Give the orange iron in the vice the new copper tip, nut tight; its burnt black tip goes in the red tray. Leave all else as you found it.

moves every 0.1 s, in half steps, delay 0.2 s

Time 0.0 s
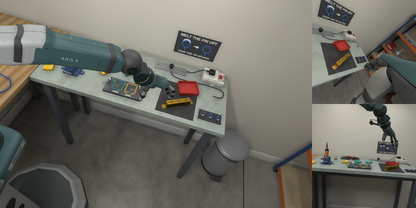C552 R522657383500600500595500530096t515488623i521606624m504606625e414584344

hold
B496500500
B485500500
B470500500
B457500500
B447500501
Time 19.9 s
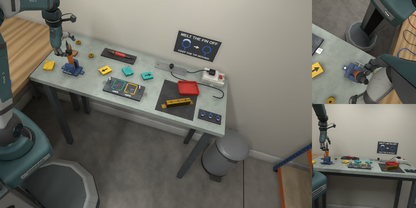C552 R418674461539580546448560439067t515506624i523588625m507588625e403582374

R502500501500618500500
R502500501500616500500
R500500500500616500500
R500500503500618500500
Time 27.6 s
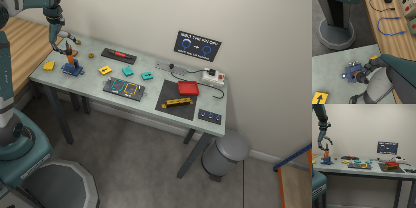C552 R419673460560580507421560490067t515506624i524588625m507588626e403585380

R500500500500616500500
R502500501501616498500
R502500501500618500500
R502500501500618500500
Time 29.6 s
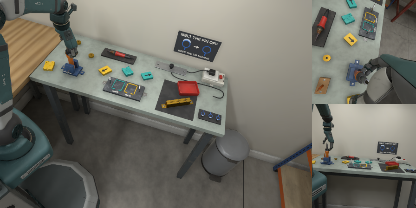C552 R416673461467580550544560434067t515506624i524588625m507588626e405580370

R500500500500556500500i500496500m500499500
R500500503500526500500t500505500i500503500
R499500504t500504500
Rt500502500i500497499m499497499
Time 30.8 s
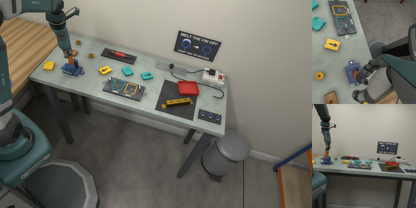C552 R416673461473580553536560428048t515519624i524581625m506583625e405581371

R501500506503380500500
R501498506503380500500
R498498506502382501500
R498500506500380500500
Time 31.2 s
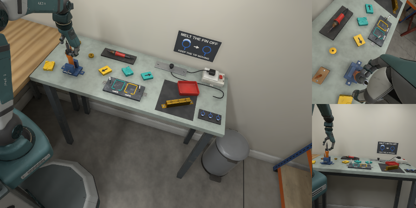C552 R415673460442580515577560479048t515519624i524581625m506582625e407582373

R498500503502380501500
R496500502503380500500
R496500502502380501500i500496500
R496500499500380500500
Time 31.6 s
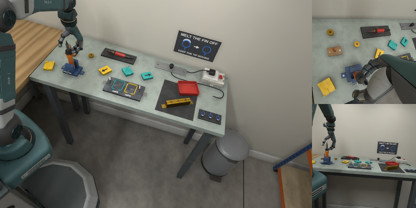C552 R415673458450580467566560544048t515519624i524581625m506582625e408584378

R496500499500380500500
R494500498500380500500
R495500496500380500500
R498500496500382500500
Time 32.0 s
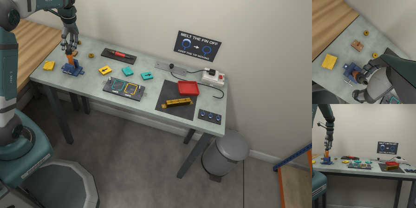C552 R416673458492580441510560579047t515519624i524581626m506582625e407587382

R498500496498382499500
R499500494498380499500
R499500494498380499500
R500498493497380500500t500497500m501496500
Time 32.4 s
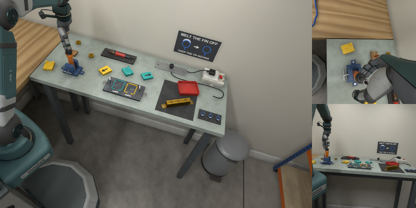C552 R418673459540580455448560561047t515519624i524581626m506582625e405587383

R502500494497380500500m501495500
R504500495498380499500i500495500m501494500
R505500494500382500500m501493499
R506500495498382499500i500494499m501493499
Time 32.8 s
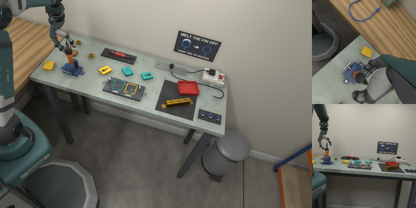C552 R418673460560580500420560501050t515517624i524581626m506581626e403585379

R508500496497380500500i499493499m501492499
R508500499498380499500i499493499m501492499
R510500500500390500500t500489500i499504500m502502499
R509500502500410500500i499506500m502504499
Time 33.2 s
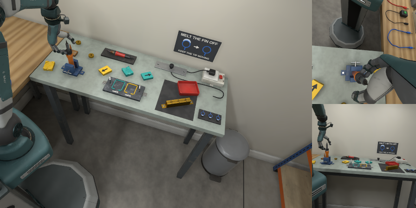C552 R417673460540580545447560440049t515516624i524580625m506581626e403582374

R508500503500438500500i499507500m502504499
R503500502500470500500t500497500i499505500m501503500
Ri500503500m500502500
R500500500500498500500i501501500m500502500
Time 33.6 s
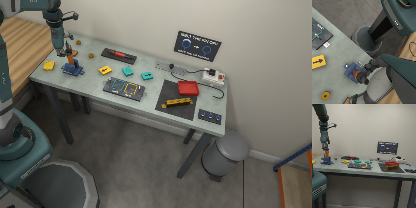C552 R417673461516580558479560423066t515506624i523587625m508586625e403581372

R500500500
Rm499501500
R500500500500512500500
R500500500500536500500
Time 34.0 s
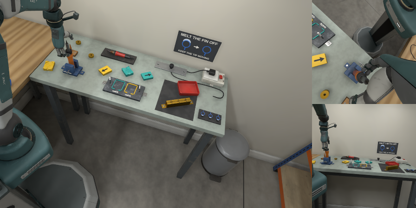C552 R417673461515580558480560423067t515506624i524588625m507588625e403581372

R500500500500566500500
R499500502500592500500
R499500502500610500500
R499500502500616500500
